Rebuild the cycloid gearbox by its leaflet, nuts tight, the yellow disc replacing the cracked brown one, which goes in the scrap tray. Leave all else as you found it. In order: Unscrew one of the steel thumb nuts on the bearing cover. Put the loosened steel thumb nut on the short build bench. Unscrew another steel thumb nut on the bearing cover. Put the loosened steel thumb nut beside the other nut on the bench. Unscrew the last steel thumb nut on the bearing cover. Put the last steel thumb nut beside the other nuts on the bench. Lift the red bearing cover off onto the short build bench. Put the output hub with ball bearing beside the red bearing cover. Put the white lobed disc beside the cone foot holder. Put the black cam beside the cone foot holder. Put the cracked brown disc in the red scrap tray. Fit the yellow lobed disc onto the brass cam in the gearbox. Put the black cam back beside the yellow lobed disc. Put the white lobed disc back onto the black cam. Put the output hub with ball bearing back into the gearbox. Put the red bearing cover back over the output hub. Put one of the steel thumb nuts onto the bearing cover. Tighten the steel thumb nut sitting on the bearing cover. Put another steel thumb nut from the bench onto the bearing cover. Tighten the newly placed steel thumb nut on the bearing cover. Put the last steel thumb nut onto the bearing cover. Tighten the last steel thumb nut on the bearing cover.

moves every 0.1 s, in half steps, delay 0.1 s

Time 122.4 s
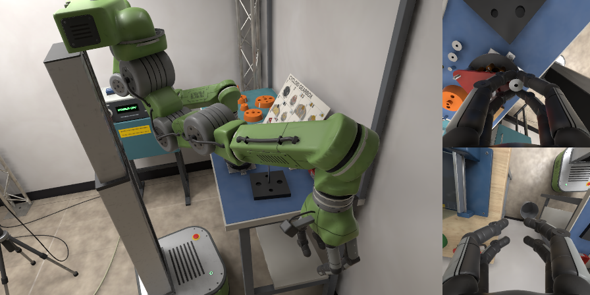C534 R538621327500600500459500591025t518480646i518521646m482521646r482480647e487577382 L495660478500600500429500430000t518508647i518494647m482492647r482507647e424607509

L497500500500408500500t500490496i500511494m500510494r500489494
L497498500500388500500t500489495i500513493m500513493r500487493
L497498500500382500500r500488494
L499498502501382498500m500512495
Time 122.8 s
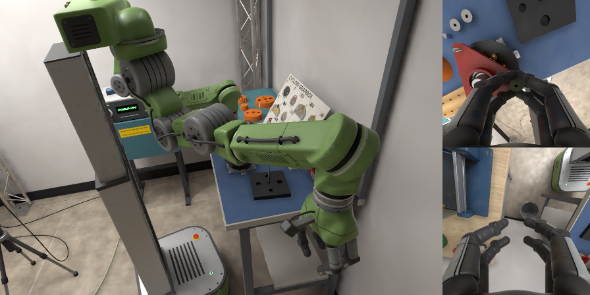C534 R538621327500600500459500591025t518480646i518521646m482521646r482480647e487577382 L495661478500600500487500401000t518506647i518495646m482495645r482503644e425611509

L499496502501382498500m500509496r500491496
L499498502500382500500
L499498502500382500500
L499498502500384500500
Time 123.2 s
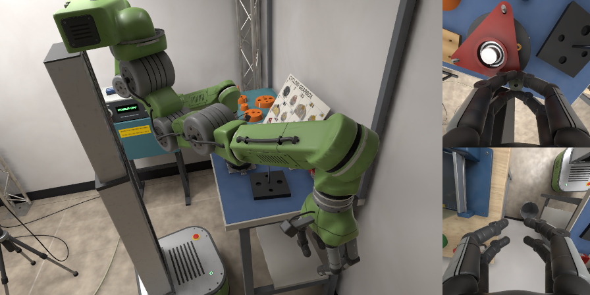C534 R538621327500600500459500591025t518480646i518521646m482521646r482480647e487577382 L495661478500600500559500419000t518506647i518495646m482495645r482503645e425614508

L499498502500384500500
L497498503500382500500
L497498500500382500500
L497498500500382500500
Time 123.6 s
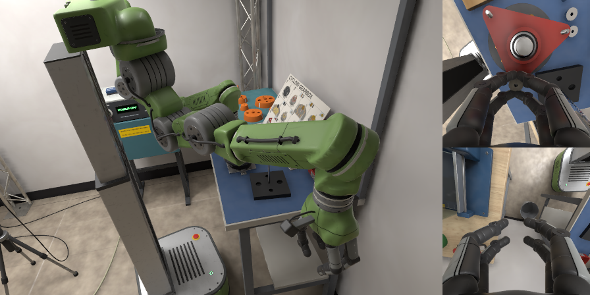C534 R538621327500600500459500591025t518480646i518521646m482521646r482480647e487577382 L495660478500600500600500503000t518506646i518495646m482495645r482502645e427619508

L497498500500382500500e504506498
L497498500500382500500
L497498500500384500500e505500497
L497498500500384500500e504496498
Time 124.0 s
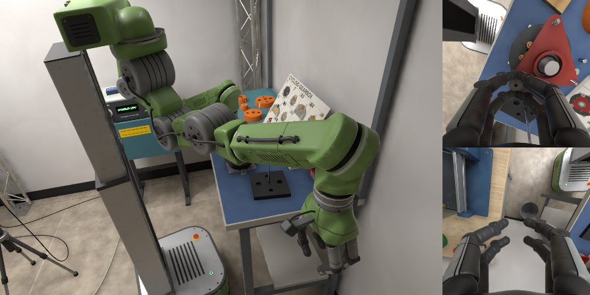C534 R538621327500600500459500591025t518480646i518521646m482521646r482480647e487577382 L495660478500600500562500578000t518506647i518495646m482495645r482502645e427621507

L497498500500382500500e504498498
L497498500500382500500e504500498
L499498502500382500500e504498498
L499496502500384500500e501498498
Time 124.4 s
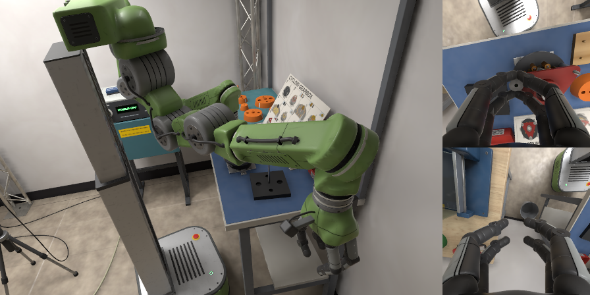C534 R538621327500600500459500591025t518480646i518521646m482521646r482480647e487577382 L495660478500600500492500600000t518506647i518495646m482495645r482503645e427621507

L497496500498382499500e500502500
L497498500498382499500e501502498
L499498502500382500500e503498497
L499498502500382500500
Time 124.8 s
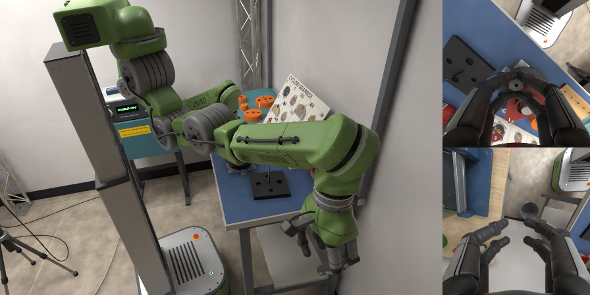C534 R538621327500600500459500591025t518480646i518521646m482521646r482480647e487577382 L495660478500600500419500559000t518506647i518495646m482495645r482503645e427621508

L497498500500382500500
L497498500500382500500
L499498502500390500500e505512497
L499498502500430500500
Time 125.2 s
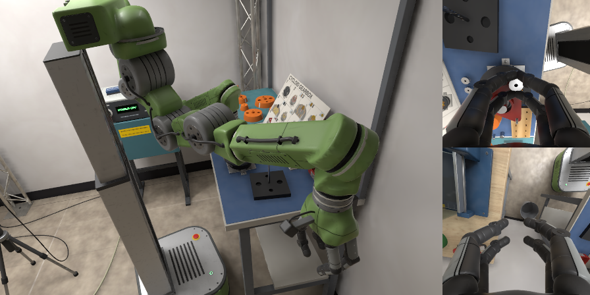C534 R538621327500600500459500591025t518480646i518521646m482521646r482480647e487577382 L495660478499600500403499476000t518506647i518495646m482495645r482502645e428623507

hold
hold
hold
Lt500493496i500510495m500506496r500494496
L497500500500512497500t500503499i500498499m500496500r500505500
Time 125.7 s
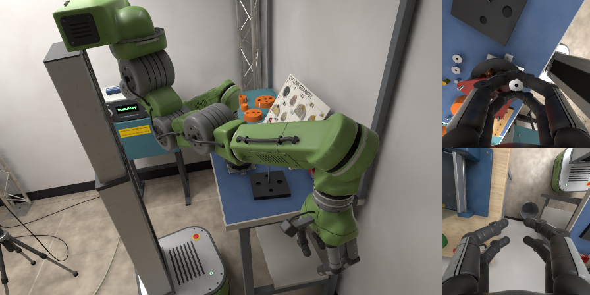C534 R538621327500600500459500591025t518480646i518521646m482521646r482480647e487577382 L495660478499600500415499448000t518506647i518495646m482496645r482503645e428624507

L497500500500552497500t500514500i500485501m500484502r500517502
L497498500500592500500t500517501i500481501m500480503r500521503
L497500500502612501500t500514501i500481501m500481502r500521502
L497500500500616500500i500491500m500491500r500510500
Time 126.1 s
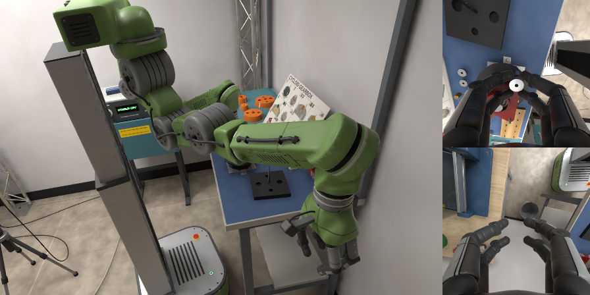C534 R538621327500600500459500591025t518480646i518521646m482521646r482480647e487577382 L495660478500600500400500491023t519521647i518481646m482481646r482519647e428622507

L497498500500616500500m500497500r500503500
L497498503500616500500
L496500502500616500500
L497500500500616500500
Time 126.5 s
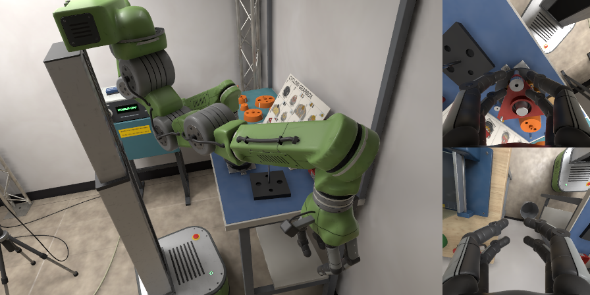C534 R538621327500600500459500591025t518480646i518521646m482521646r482480647e487577382 L495660478500600500421500562033t519524647i518475646m482475646r482525647e427619508

L497500500500616500500
L499498502500614500500
L499498502500614500500
L497498500500616500500
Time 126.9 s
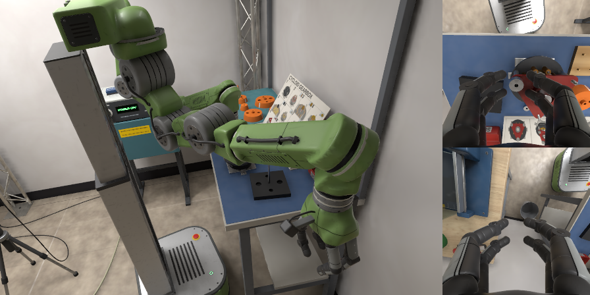C534 R538621327500600500459500591025t518480646i518521646m482521646r482480647e487577382 L495661478500600500495500600033t519524647i518475646m482475647r482525647e426616508

L496498502500616500500
L496498502500616500500
L497498500498616499500
L497500500498616499500
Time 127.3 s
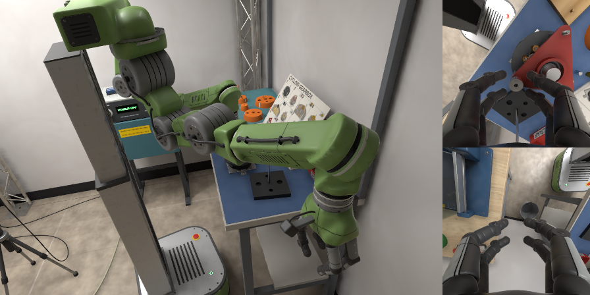C534 R538621327500600500459500591025t518480646i518521646m482521646r482480647e487577382 L495660478499600500572500570033t519524647i518475646m482475647r482525647e425612508

L499498502500616500500
L499498502500616500500
L497498500500616500500
L496500502500614497500e497492500
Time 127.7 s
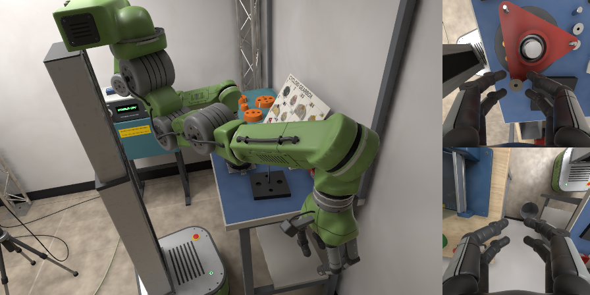C534 R538621327500600500459500591025t518480646i518521646m482521646r482480647e487577382 L495660478499600500600501491033t519524647i518475646m482475647r482525647e425608508

L496500502498616499500e497500500
L496498502500616500500e501502498
L493498499500616500500
L487498500500616500500
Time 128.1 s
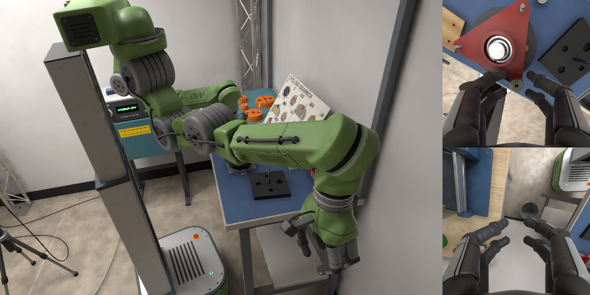C534 R538621327500600500459500591025t518480646i518521646m482521646r482480647e487577382 L495660478500600500550500414033t519524647i518475646m482475647r482525647e424607509

L483498505498616499500
L484498510498616499500
L487500516500616500500
L492500517500608500500
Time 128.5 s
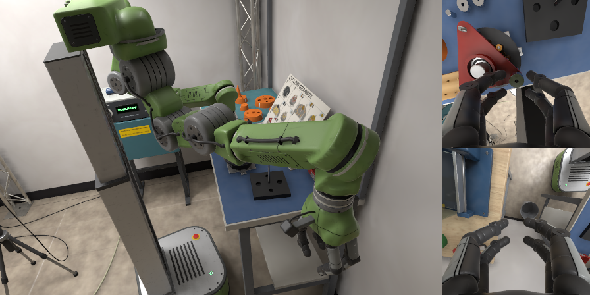C534 R538621327500600500459500591025t518480646i518521646m482521646r482480647e487577382 L492660479500600500468500405033t519524647i518475646m482475647r482525647e421603510

L496500512500568500500
hold
L499498502500504500500
hold
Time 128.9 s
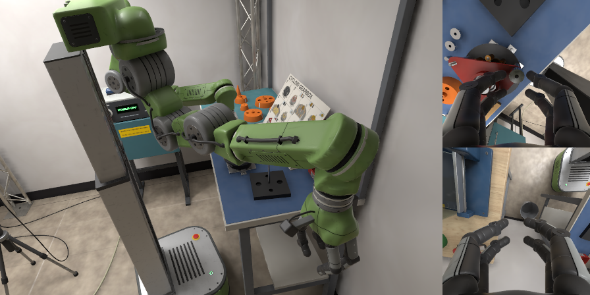C534 R538621327500600500459500591025t518480646i518521646m482521646r482480647e487577382 L492661481500600500433500426033t519524647i518475646m482475647r482525647e420602511

hold
Re501498498 L494500501500498500500t500496500i500502500m500503500r500497500e501510498
L494500501500494500500t500494500i500508500m500508500r500495500
L496500502501494498500t500494500i500510500m500505500r500495500
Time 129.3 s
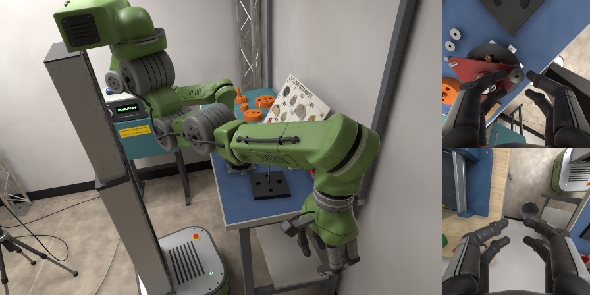C534 R538621327500600500459500591025t518480646i518521646m482521646r482480647e487577382 L492661481500600500433500426032t519524647i518476646m482476647r482524647e420603511

L497498500500494500500t500494500i500505500m500505500r500495500
L497500500500494500500t500499499i500499500m500505500r500495500
L496500499500488500500t500496498i500504498m500503499r500497499
L494500495500450500500t500492497i500512496m500508497r500492497
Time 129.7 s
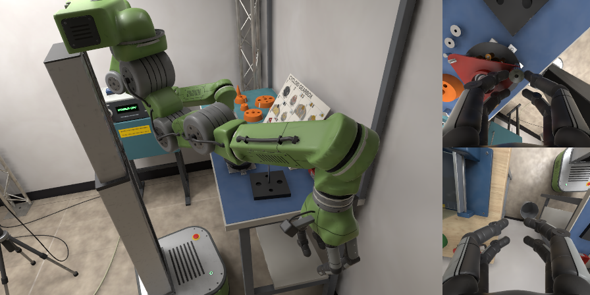C534 R538621327500600500459500591025t518480646i518521646m482521646r482480647e487577382 L491661481500600500437500422023t518520647i518480647m482484647r482517647e420604511

L492500488500408500500t500487495i500519493m500513494r500486494
L494498485500388500500t500486495i500521492m500514494r500485494
L497498485500386500500t500486495r500490496
L500498484500386500500
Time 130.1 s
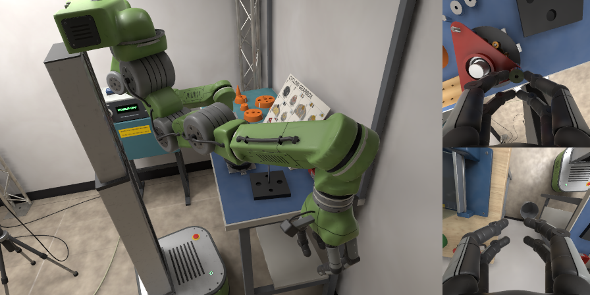C534 R538621327500600500459500591025t518480646i518521646m482521646r482480647e487577382 L491661479500600500487500401020t518518647i518482646m482494642r482507642e420607510

L503498484501384498500i500519493r500495498
L507498485500384500500
L510498488500384500500
L513498493500384500500
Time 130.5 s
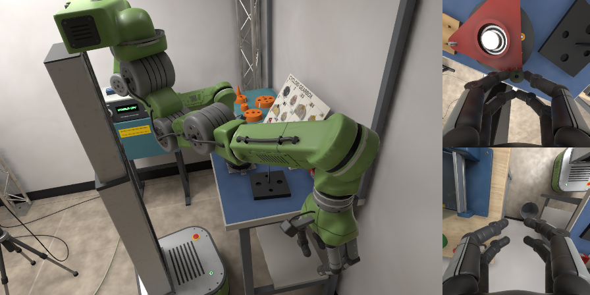C534 R538621327500600500459500591025t518480646i518521646m482521646r482480647e487577382 L492661475500600500573500432020t518518647i518482647m482494642r482506642e424612508

L514498496501384498500
L514498498501384498500
L514498501498386499500
L513498506498384499500
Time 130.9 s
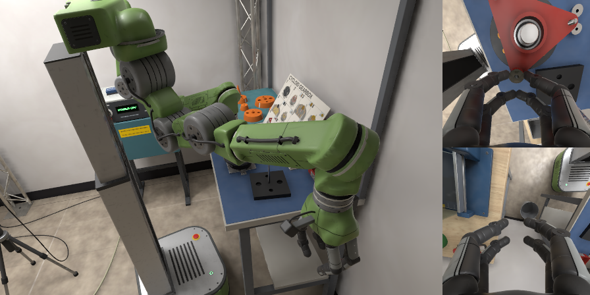C534 R538621327500600500459500591025t518480646i518521646m482521646r482480647e487577382 L495661474500600501600500500020t518518647i518482647m482494642r482506642e427615506

L512498510500384500500
L510498513500384500500
L509498515500386500500
L505500517500386500500
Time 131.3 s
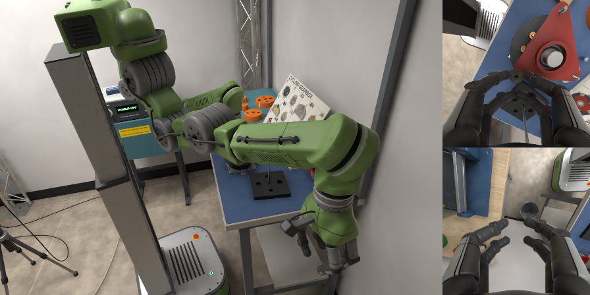C534 R538621327500600500459500591025t518480646i518521646m482521646r482480647e487577382 L498660475500600500566500575020t518518647i518482647m482494642r482506642e430619506

L502500520500384500500e505506504
L498498519500384500500e498496506
L495498516500394500500e496496505
L494498511500434500500
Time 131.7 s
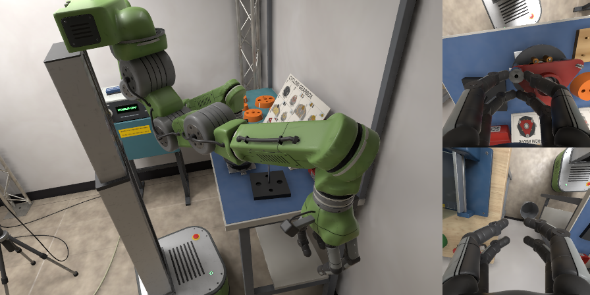C534 R538621327500600500459500591025t518480646i518521646m482521646r482480647e487576382 L499660479500600500477500597020t518518647i518482647m482494642r482506642e430621507

L496498505500474500500
hold
hold
L497496500
